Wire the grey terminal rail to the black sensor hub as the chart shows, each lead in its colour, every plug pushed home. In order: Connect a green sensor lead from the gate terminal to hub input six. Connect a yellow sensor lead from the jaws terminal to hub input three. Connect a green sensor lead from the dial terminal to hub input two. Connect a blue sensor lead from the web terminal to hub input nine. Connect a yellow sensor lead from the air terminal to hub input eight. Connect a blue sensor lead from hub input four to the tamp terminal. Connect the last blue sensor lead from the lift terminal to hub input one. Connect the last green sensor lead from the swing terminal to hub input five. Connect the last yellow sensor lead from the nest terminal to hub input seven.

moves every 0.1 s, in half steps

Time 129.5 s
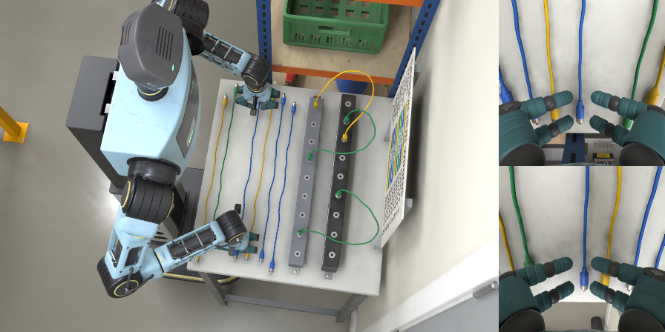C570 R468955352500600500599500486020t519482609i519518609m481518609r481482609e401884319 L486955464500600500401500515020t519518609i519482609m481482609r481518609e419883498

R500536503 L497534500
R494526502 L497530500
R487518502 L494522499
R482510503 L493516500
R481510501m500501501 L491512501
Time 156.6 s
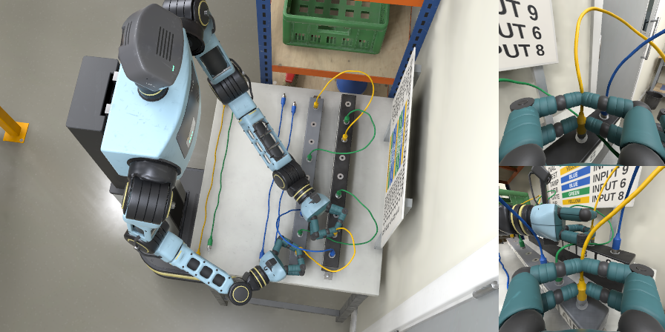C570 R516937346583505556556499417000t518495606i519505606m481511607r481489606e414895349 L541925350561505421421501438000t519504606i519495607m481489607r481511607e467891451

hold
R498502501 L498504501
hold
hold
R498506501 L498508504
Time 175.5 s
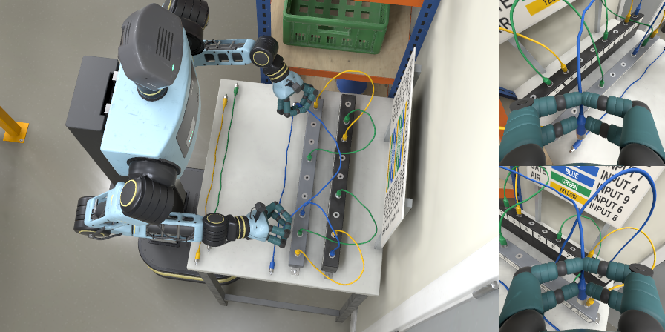C570 R510915359594532515526466410000t519496607i519506608m481511607r481489607e384881355 L522914438553567448424512437000t519504607i519494607m481488607r481510607e418890478

R524498540514522478500 L548486460471476477500
R523502542513520481500 L549488459470476475500
R523506542514518485500 L548490457471476474500
R523508545515516487500 L548492457473476473500
R523510545516514488500 L549494459472476471500
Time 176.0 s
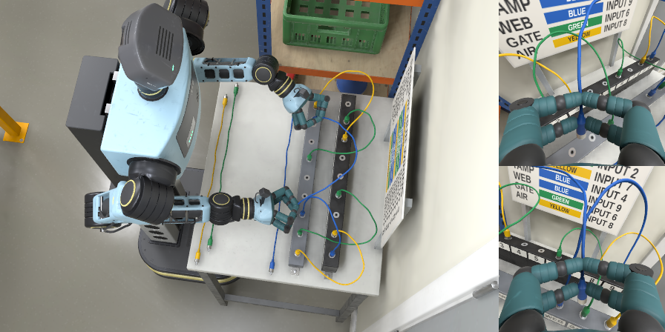C570 R516916369598517503507474404000t519496607i519506608m481511607r481489607e388883360 L533911428573543447439508421000t519504607i519494607m481488607r481510607e417891467

R521512546517514490500 L551496458473476470500
R521516546520514490500 L550500456475476469500
R520522547520514490500 L549504455476474470500
R520530547517514490500 L547512456479472471500
R519538546517512490500 L543520454481470474500
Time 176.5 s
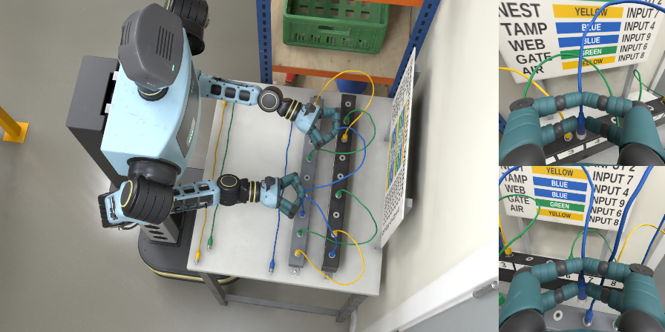C570 R521920379599509493494488401000t519496607i519506608m481511607r481489607e396888362 L546911418590515458457504410000t519504607i519495606m481488607r481510607e422893462

R519544543517512490500 L538528457486470478500i500518482
R513548535515510494500 L529536462489472485500
R507550527512506496500 L521540467494476492500
R503544518508504497500 L511538475496482498500
R500536510 L504528482498486501500
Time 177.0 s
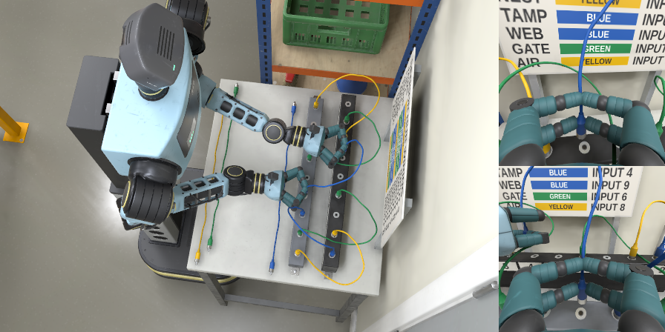C570 R524931386599505487487499401000t519496607i519506608m481511607r481489607e408893362 L552919411597504475475501403000t519504607i519495606m481488607r481510607e434895461

R501520504503500500500 L499516491
L498506497
hold
hold
hold
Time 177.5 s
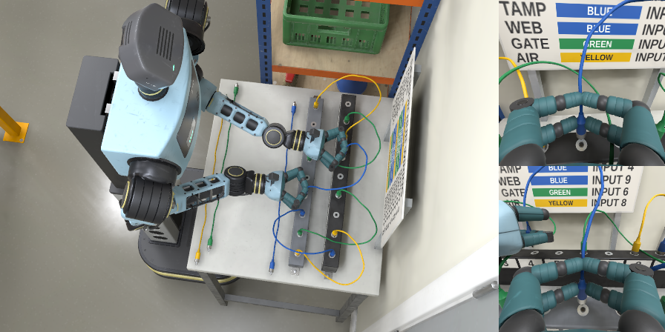C570 R524933386599505488488499401000t519496607i519506608m481511607r481489607e410893362 L552920410597505478478500403000t519504607i519495606m481488607r481510607e434895458

hold
hold
hold
hold
hold
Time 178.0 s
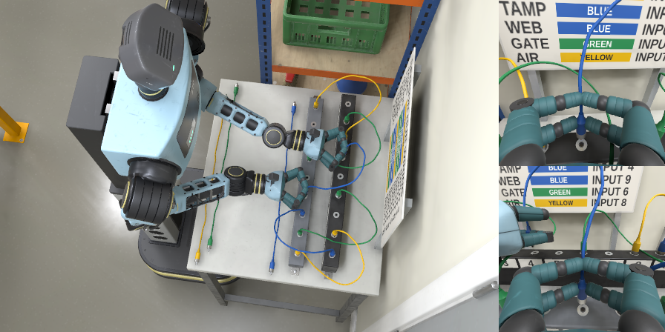C570 R524933386599505488488499401000t519496607i519506608m481511607r481489607e410893362 L552920410597505478478501403000t519504607i519495606m481488607r481510607e434895458

hold
hold
hold
hold
hold
R497504500 L497502500
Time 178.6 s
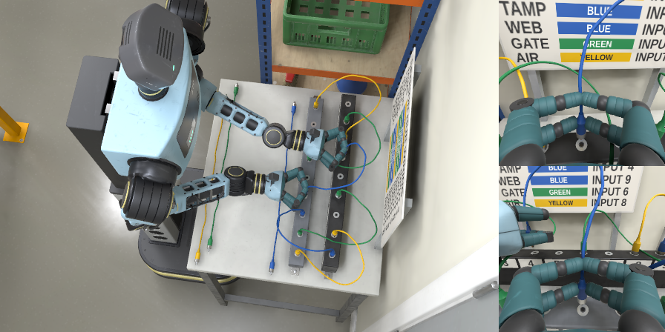C570 R524933386599505488488499401000t519496607i519506608m481511607r481489607e410893362 L552921410597505478478501403000t519504607i519495606m481488607r481510607e434895458

R497508500 L496506501
R497512500 L497508500
R497510500 L497508500
R499510498 L497506500
R499508498 L497508500
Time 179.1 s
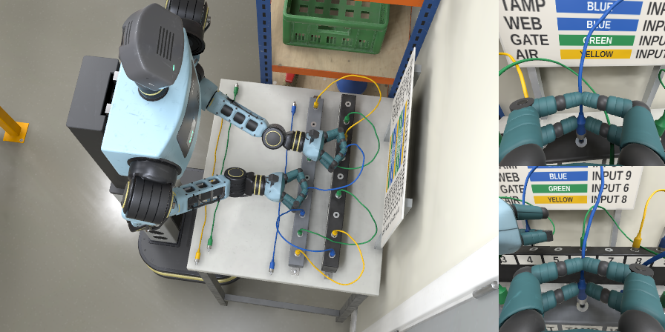C570 R524936386599505488488499401000t519496607i519506608m481511607r481489607e411894362 L551922410597505478478501403000t519504607i519495606m481488607r481510607e435896459

R498508501 L498508501
R498508501 L500510500
R498510501 L500508500
R499510498 L498510501
R497510500i500480479m500482483r500519482
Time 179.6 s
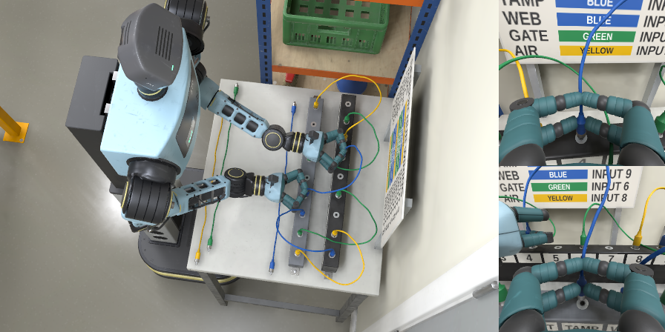C570 R523937386599505488488499401000t519496607i519506608m481509606r481491607e412894361 L551924410597505478478501403000t519504607i519495606m481488607r481510607e437896460

hold
R500510500
hold
hold
L500504500
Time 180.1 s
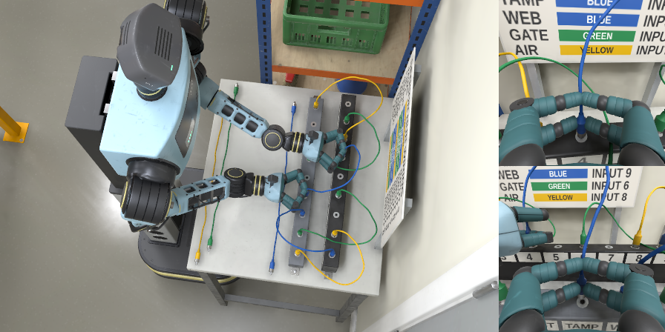C570 R523937386599505488488499401000t519496607i519506608m481509606r481491607e412894361 L551924410597505478478500403000t519504607i519495606m481488608r481510607e437896460

R502512499 L500506500
R502516499 L500510500
R502520499 L500514500
R502522499t500513488 L502516499
R500522500r500520480 L502516499
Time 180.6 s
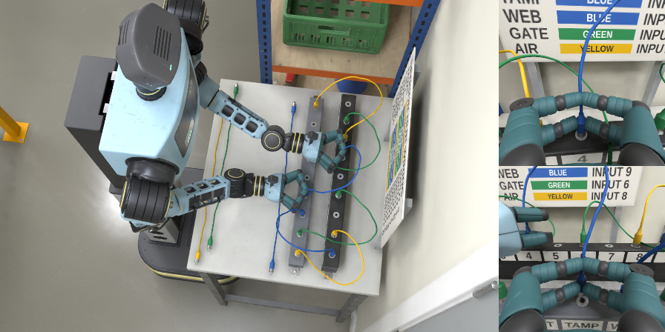C570 R523938386599505488488499401000t519496607i519506608m481509606r481490609e413894361 L551925410597504478478501402000t519504607i519495606m481488608r481510607e438896461

R500522500r500520479 L502516499
L503516500
Rm500484486
Rt500514488i500479479m500487490r500515485
hold
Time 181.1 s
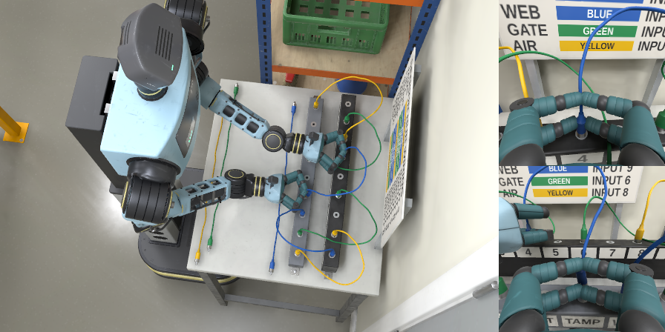C570 R523940386599505488488499401000t519496608i519506608m481504602r481495605e414895361 L551927410597505478478501403000t519504607i519495606m481488608r481510607e438896461

hold
Rt500514487i500479478
hold
hold
hold
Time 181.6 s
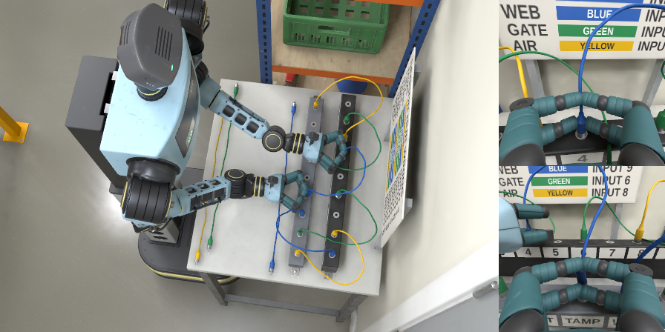C570 R523940386599505488488499401000t519495608i519506608m481504603r481495605e414895361 L551927410597505478478501403000t519504607i519495606m481488608r481510607e438896461

hold
hold
hold
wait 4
R499492498 L497504500
R498478497500496503500t500515486 L497500500
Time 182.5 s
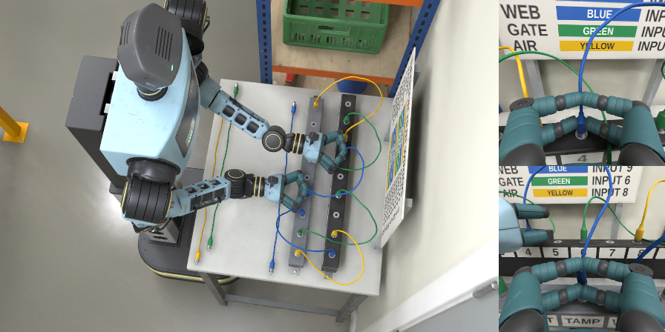C570 R523939386599505488488499401000t519495608i519506609m481504603r481495606e414894361 L551927410597505478478501403000t519504607i519495606m481488608r481510607e438896461

R492468493501492504500
R487462492504486505500r500516484
R480460490505478506500 L497500500
R478462486504470509500
R477466485505464514500m500486489
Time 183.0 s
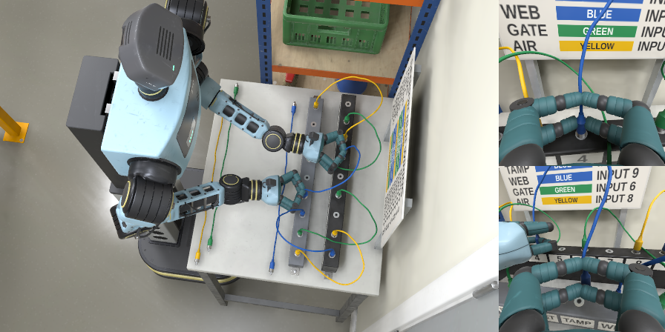C570 R520932384599511501501501400000t519495608i519506609m481504603r481495606e403892355 L551926410597505478478501403000t519504607i519495606m481488608r481510607e438896461

R475472483505462514500
R474476484505460516500
R472480486503460518500
R471486487500462520500m500486488r500516483
R471490487498464521500 L498500501
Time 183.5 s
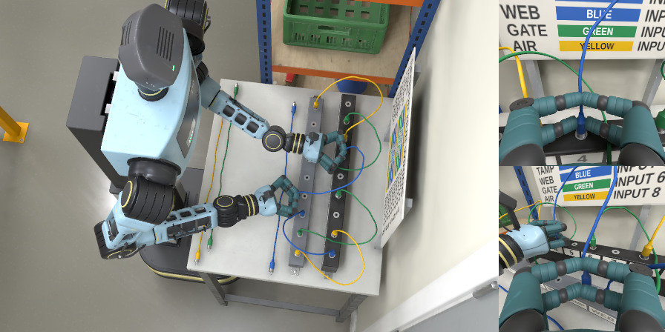C570 R514927382592525531530506405000t519495608i519506609m481504604r481495606e395888342 L551926410597505478478501403000t519504607i519495606m481488608r481510607e438896461

R471492487496466525500
R469496488493468528500
R467502489490470530500
R466506490485472531500i500478476
R466510490484476532500
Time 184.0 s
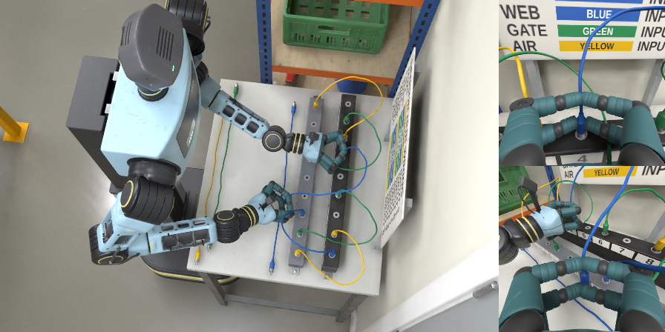C570 R506927379574546550552510415000t519495608i519506609m481504604r481495606e392886339 L551926410597505478478501403000t519504607i519495606m481488608r481510607e438896461

R466514490480478534500
R465516493479480535500e513506501
R465518493478482534500e516508501
R465520493475486533500e519510499
R466524495474486532500e524514495
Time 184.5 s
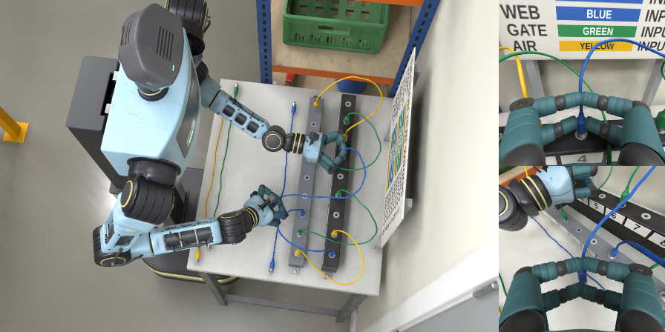C570 R498931377551570550561512422000t519495608i519506609m481504604r481495606e395887338 L551926410597505478478501403000t519504607i519495606m481488608r481510607e438896461

R466526495472488533500
R469526495471490531500
R470528497469492532500
R470532497468494531500
R473534497467496529500
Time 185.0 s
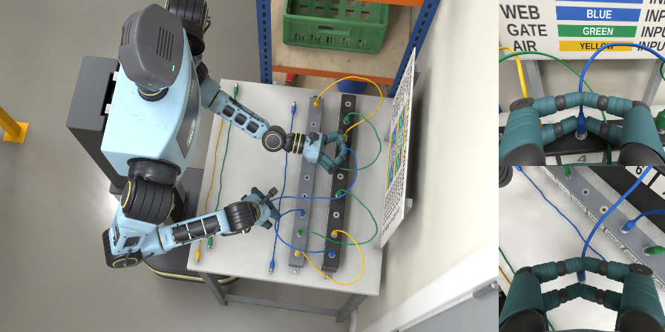C570 R490938376527590534564510424000t519495608i519506609m481504604r481495606e401890338 L551926410597505478478501403000t519504607i519495606m481488608r481510607e438896461

R477536499466500528500
R478540501466504528500t500515486
R481542501467506526500
R484542502472506523500
R486540501476504518500
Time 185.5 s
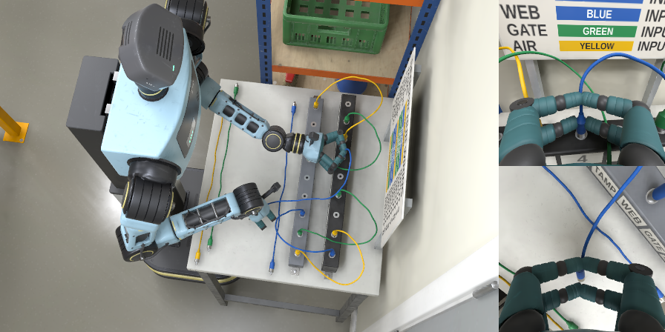C570 R485948375507599510561503421000t519495608i519506609m481504604r481495606e409894343 L552926410597505478478501403000t519504607i519495606m481488608r481510607e438896461

R490538500482504513500
R493534500487502509500
R496528501
R496524501497500502500i500478477
Rt500509491i500485484m500492494r500511489
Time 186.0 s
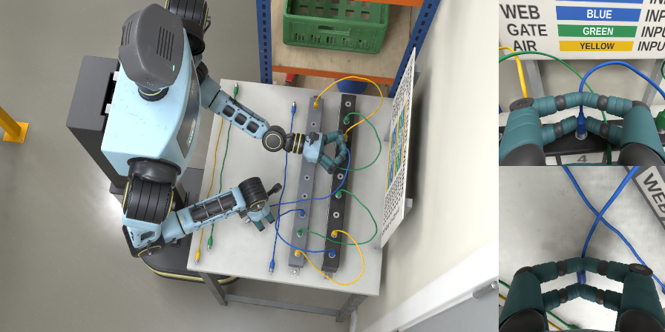C570 R483955375500600500560500420000t519495608i519506609m481504604r481495606e412895346 L551926410597505478478501403000t519504607i519495606m481488608r481510607e438896461

R498506501t500496498i500499495m500504502r500498498
Rt500487500i500511499m500514505r500488502
Rt500486501i500513500m500514505r500488502
Rt500488502i500513502
Rt500496501i500506501
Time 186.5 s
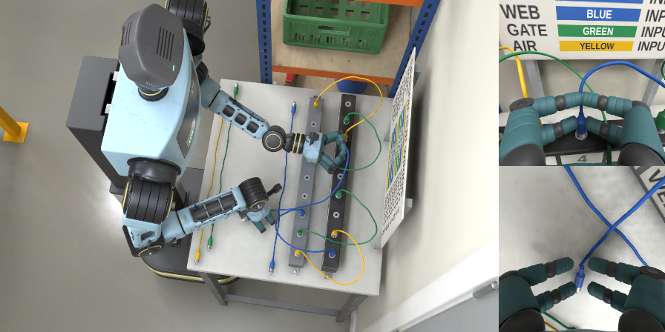C570 R483956375500600500560500420019t519482609i519517609m481516608r481484608e413895346 L552926410597505478478501403000t519504607i519495606m481488608r481510607e438896461

hold
hold
hold
R498502501500504500500
R500504500500510500500
R501508502500514500500
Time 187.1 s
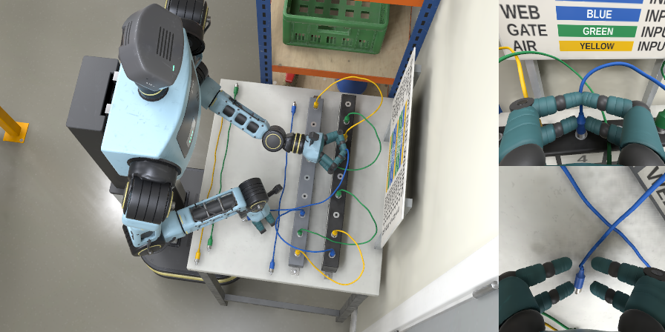C570 R483957375500600500557500418021t519481609i519518609m481518609r481482608e413895346 L551926410597505478478501403000t519504607i519495606m481488608r481510607e438896461

R502512503500518500500
R502514503500520500500
R502514503499518498500
R501514502499514498500
R500514503500510500500
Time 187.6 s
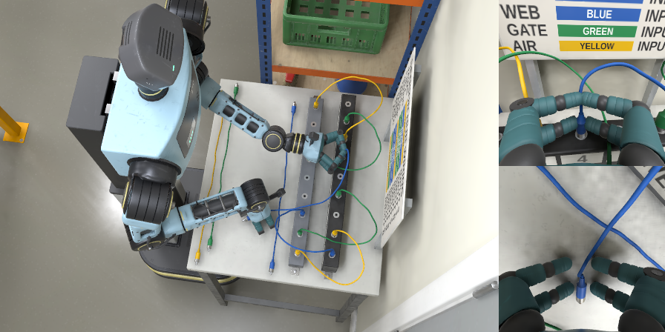C570 R484960375500600500545500411021t519481609i519518609m481518609r481482608e413895350 L551926410597505478478501403000t519504607i519495606m481488608r481510607e438896461

hold
Rr500499501
Rt500504501i500496501m500496501r500504501
hold
Rt500504501i500496501m500496501r500504501
